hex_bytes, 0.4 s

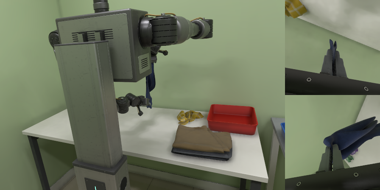R 36 184 1371, -14 53 84, 9 85 -52, 4. L 6 496 1347, 51 45 73, -86 19 48, 4. Base. Camera 636, -2 30 95, 100 8 0

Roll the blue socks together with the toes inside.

800800800800800800FB9800800800800800800FFF800800800
